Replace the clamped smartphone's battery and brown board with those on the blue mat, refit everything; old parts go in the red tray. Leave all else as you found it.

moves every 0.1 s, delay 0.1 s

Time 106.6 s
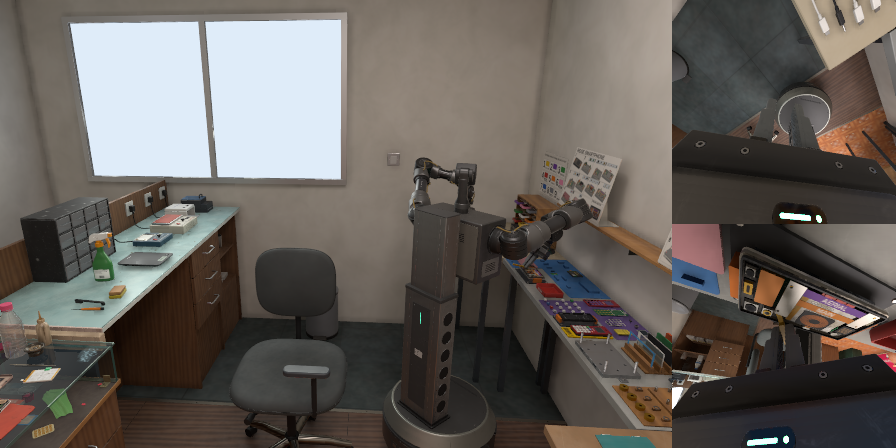C517 R740709770444583493546523414006e765621715 L681682847500600500559500419022e622598861

R500501500
R499503500
R498502500
R496500500
R496499500
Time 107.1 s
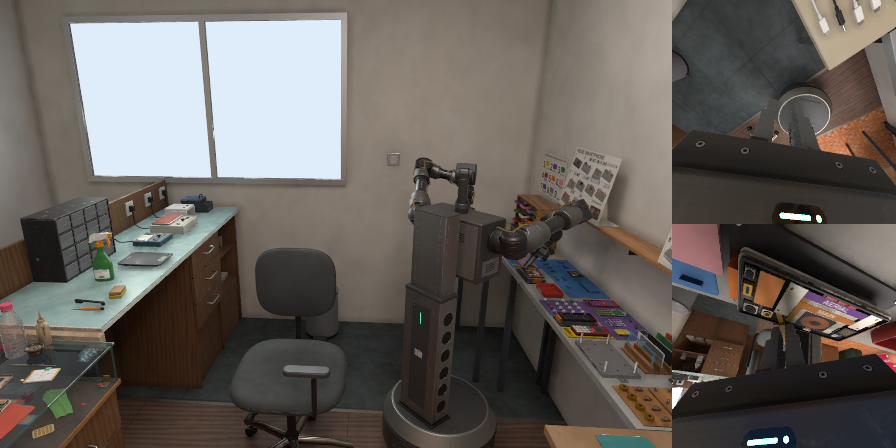C517 R739709770444583493546523414006e765622715 L681682847500600500559500419022e622598861

R496498500
R498495500500500501500
R499491499
R501488495498497499500
R502488488495494497500
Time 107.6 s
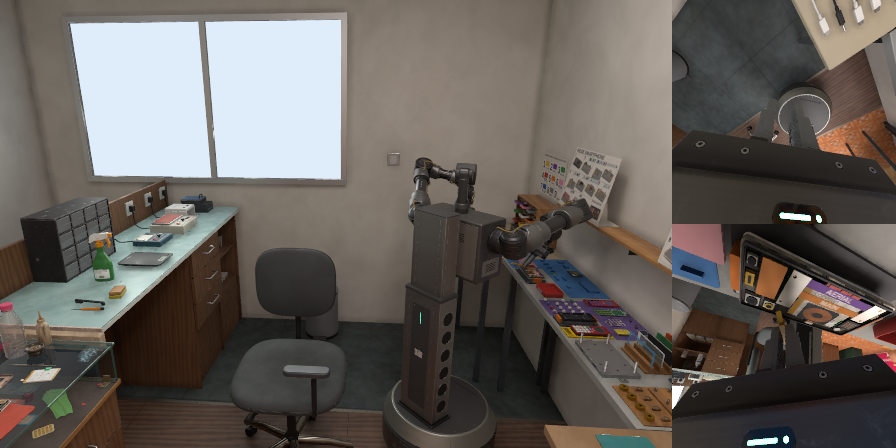C517 R738707770444582493546524414006e765621715 L681682847500600500559500419022e622598861

R504492477489488495500
R506497466485482492500
R508499460482479490500e471484535
R508499458482478489500e472490534
R507499461483479490500e474492529
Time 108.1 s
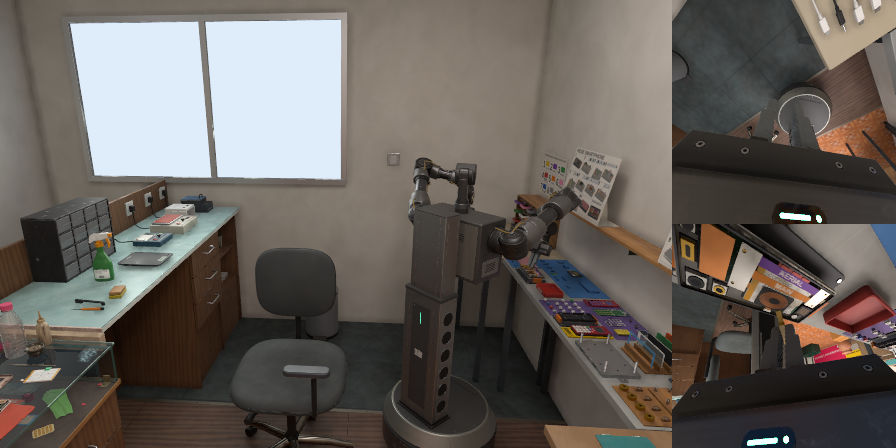C517 R741704755460583461568498427006e755611725 L681682848500600500559500419022e622598861

R507499466486481491500e475491525
R505500475490486493500
R503500484493491495500
R501500492
hold
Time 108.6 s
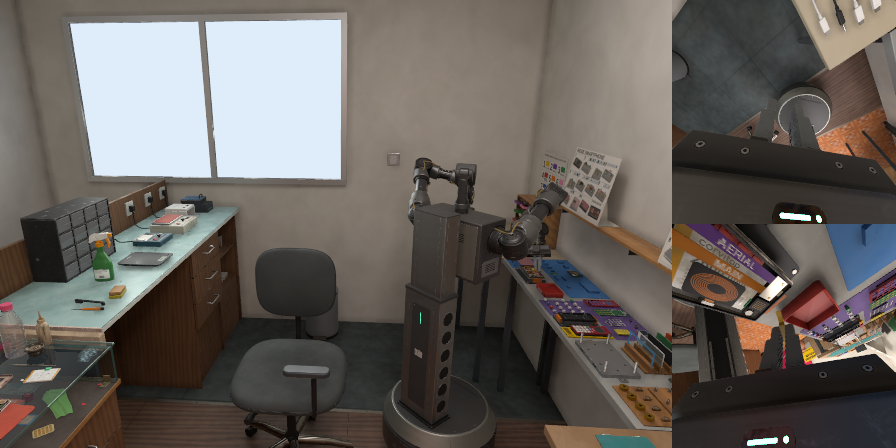C517 R744704741484577438583477449006e745608735 L681682847500600500559500419022e622598861

R501500499
hold
R500501500
R500505500
R500510500
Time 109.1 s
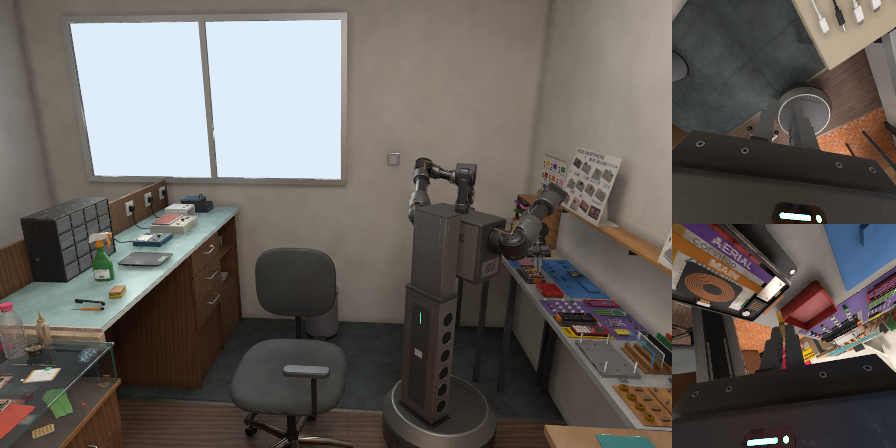C517 R744705741484577438583476449006e745608736 L681682847500600500559500419022e622598861

R500512500
R500510500
R500506501
R500503502
R500501503
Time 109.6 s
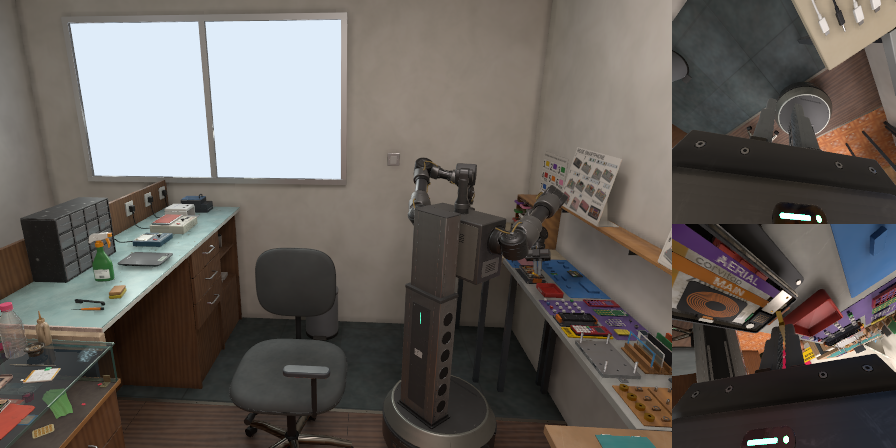C517 R745709741484577438583476449006e746612737 L681682847500600500559500419022e622598861

R500501503
R500501501502499500500
R500501500504499499500
R501501499507500499500
R500501499508500499500
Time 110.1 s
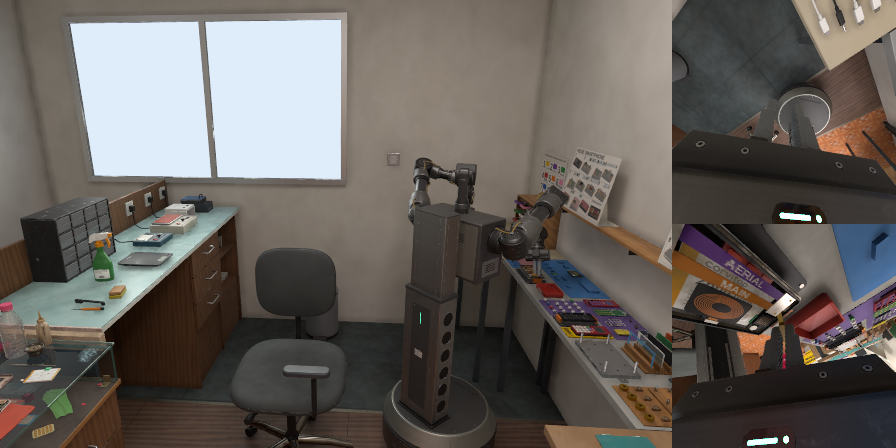C517 R745709742485579441583478449006e747611736 L681682848500600500559500419022e622598861

R500501499509500500500
R500501499509500500500e517497476
R500501499510501499500
R500501500509501499500e516501476
R500500500507500500500
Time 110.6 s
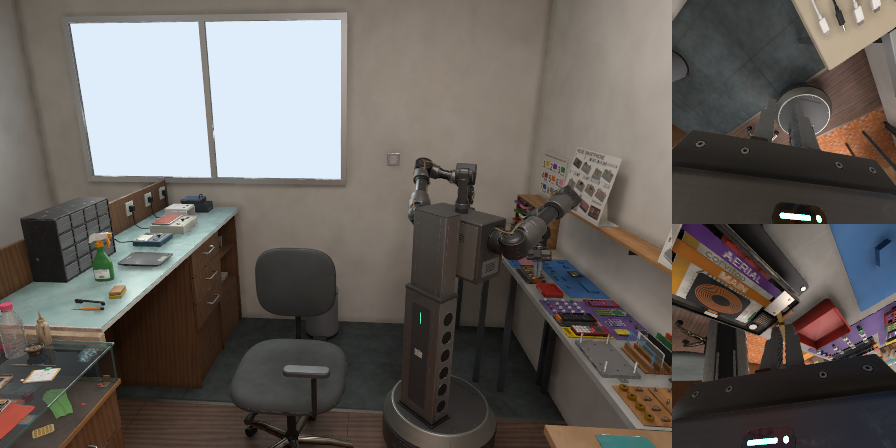C517 R745710742486589456582486445006e757609722 L681682847500600500559500419022e622598861

R500500500504500500500
R500499500502500500500
hold
hold
hold
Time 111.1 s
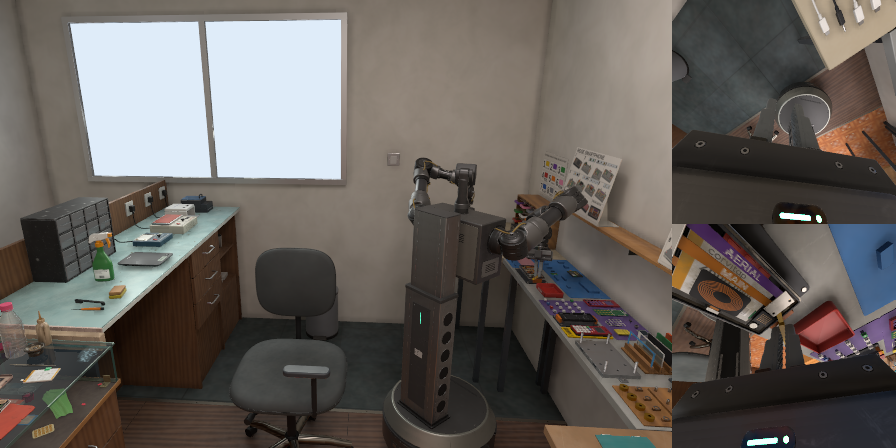C517 R745710742486590460582489445006e758609719 L681682847500600500559500419022e622598861

R500499500496500500500
R500499500492500500500
R500499501488500500500
R500498501485500501500
R499498501486500501500
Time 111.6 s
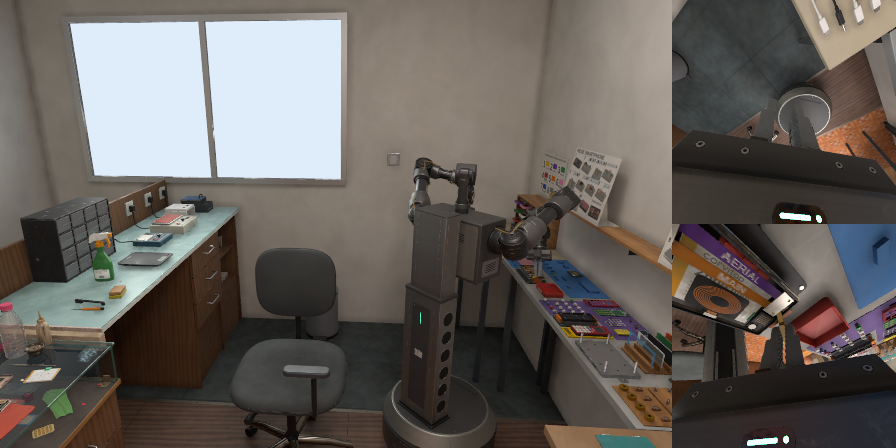C517 R745710742485585449582482446006e755610725 L681682847500600500559500419022e622598861

R499498501489500501500
R499498498494499501500
R500498496
R500497495500500500500
R500496495
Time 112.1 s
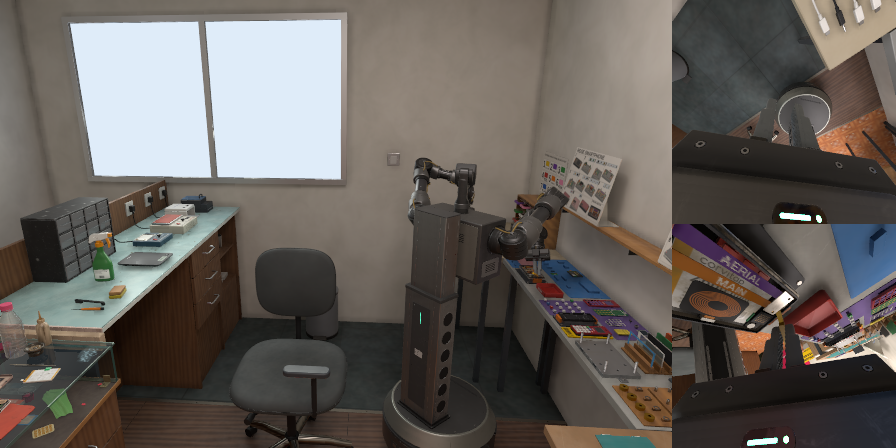C517 R745708741484577438583476449006e748613736 L681682847500600500559500419022e622598861

R500490496
R500484498
R500475499500501500500e490476496
R500470499501503500500e489471493
R503471497504513498500e505474475
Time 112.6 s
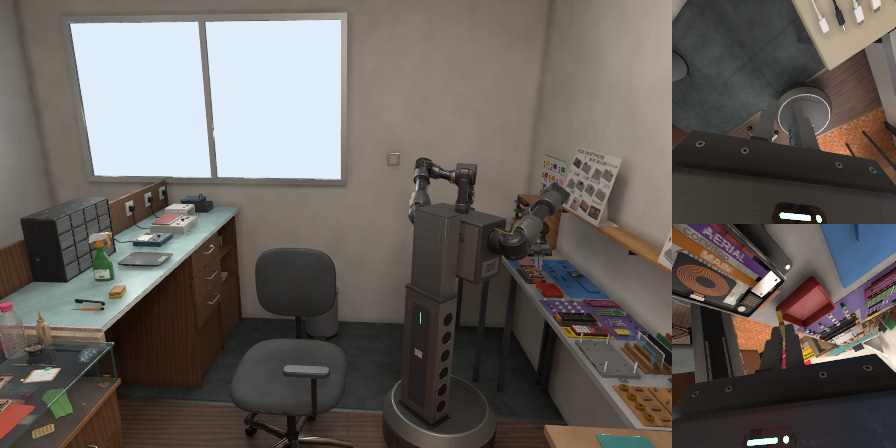C517 R745700740484577438582476449006e747607734 L681682847500600500559500419022e622598861

R507477494508524496500
R510487491510532494500
R512493491510535492500
R511496491509535491500
R510496492509536489500
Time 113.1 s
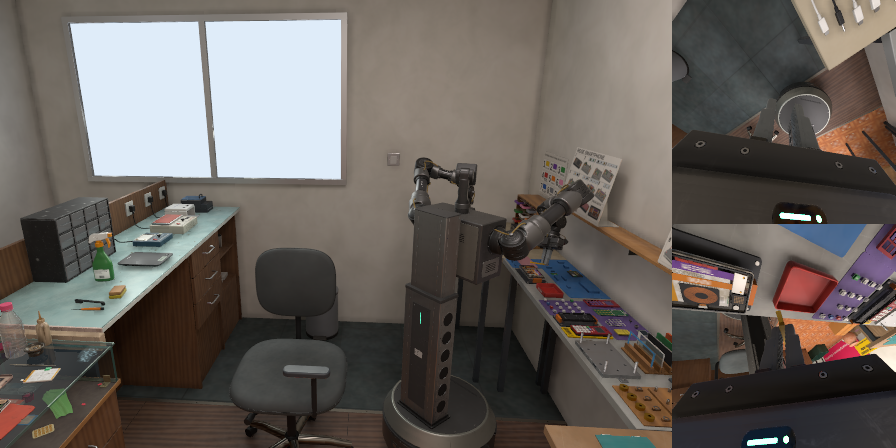C517 R749692737468587463546480413006e758600710 L681682847500600500559500419022e622598861

R509496493508536488500e517505436
R510496492507536487500e510503443
R511496492504535487500
R511496492503535486500
R510496492501535486500
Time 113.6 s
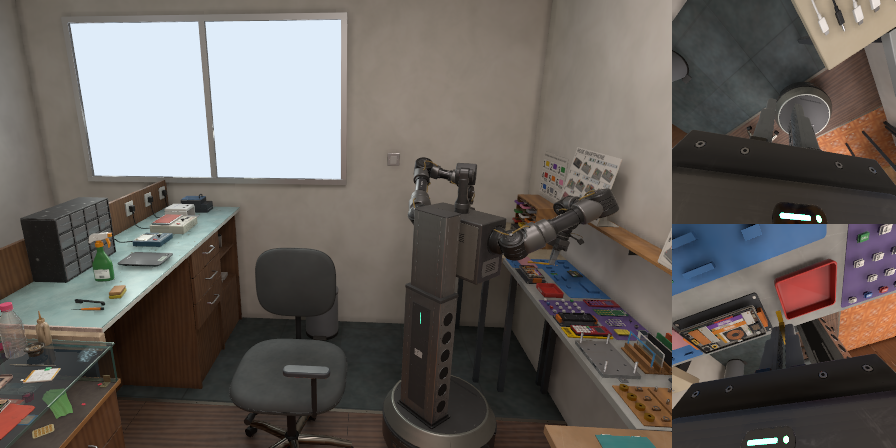C517 R755690732479598496474490404006e767602675 L681682847500600500559500419022e622598861

R509496492500533486500
R508497493498528488500
R507498495498523490500e495492499
R505499497498516493500
R504498498498511496500
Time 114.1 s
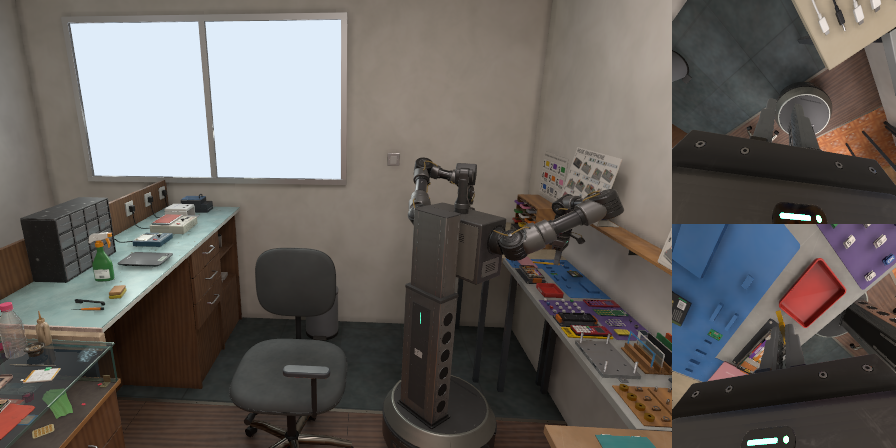C517 R759688729497600501434499425006e766601669 L681682847500600500559500419022e622598861

R502499498499506498500
hold
hold
hold
hold
B499500494
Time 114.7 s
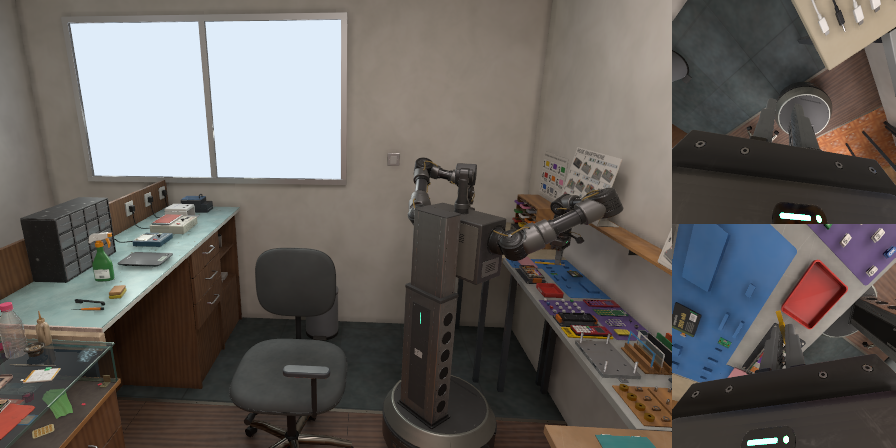C517 R759688729500600500429500430006e765600670 L681682847500600500559500419022e622598861

B496500483
B494500469
L501499498 B492500456
R500500497 B489501445
R500500498 B487501437
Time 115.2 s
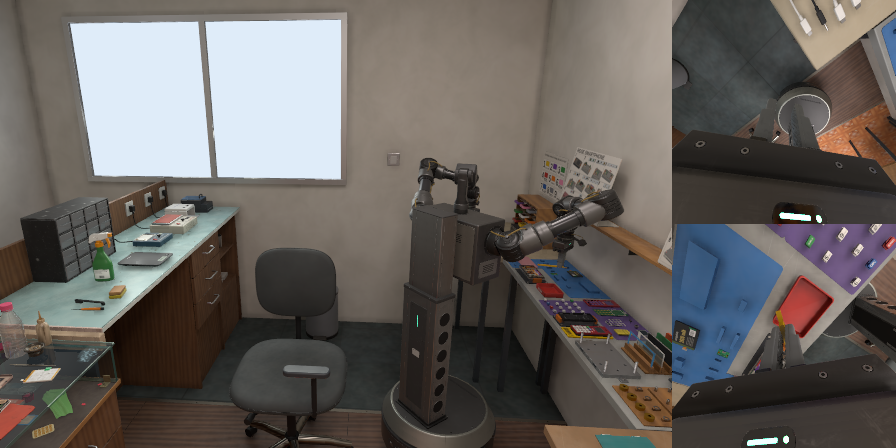C517 R758688717500600500423500436006e759600658 L689682842500600500552500415022e632598860

L500499499 B486501430
R499499499 B485501425
L500500499 B484501421
B484501419
B484501419
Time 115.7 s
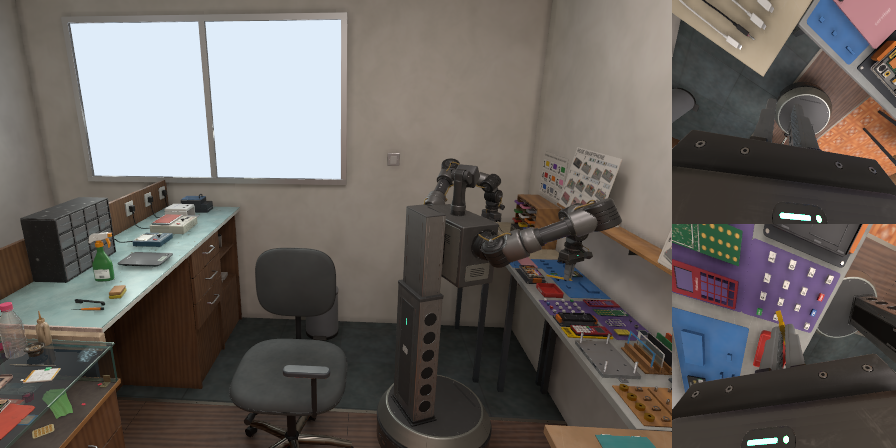C517 R745688677500600500408500460006e726600616 L715682816500600500526500403022e668598848

B484501423
B485501430
B487501437
B489501446
L500500501 B492501458
